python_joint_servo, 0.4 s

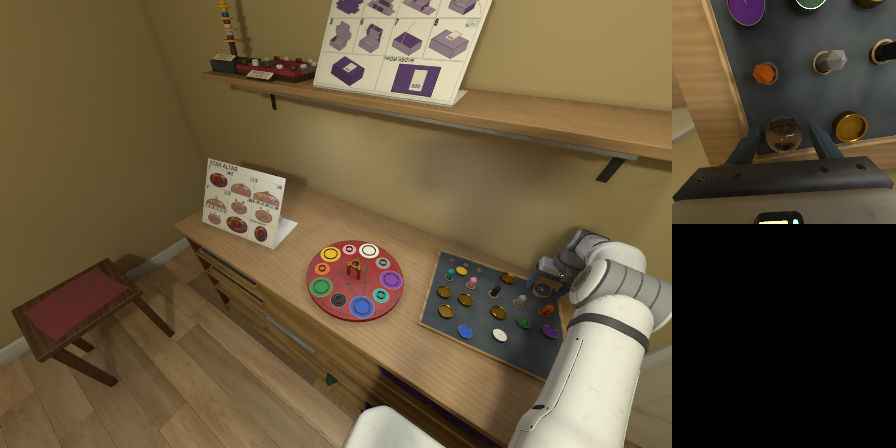R joints 11 67 50 0 63 -11, 780 -136 38, 1 0 -100, 0 100 0, 70. Torso joints 483. Base. Camera -5 196 743, 63 42 -65, 55 -83 0
arm.servo_j([0.188, 1.169, 0.871, 0.005, 1.094, -0.189])
arm.gripper.move(0.070)
torso.move(0.483)
base.move(0.000, 0.000, 0.000)

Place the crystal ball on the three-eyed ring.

arm.servo_j([0.187, 1.171, 0.867, 0.005, 1.094, -0.188])
arm.gripper.move(0.045)
